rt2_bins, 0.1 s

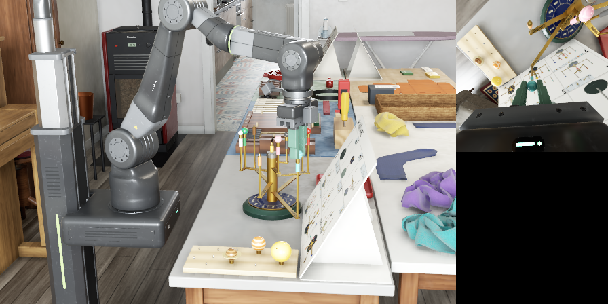R 542 -277 999, 1 0 -100, 50 87 0, 21. Camera 566 -1750 1435, -12 95 -28, 99 12 -2

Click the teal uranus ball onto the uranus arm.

0 128 128 132 128 128 128 255
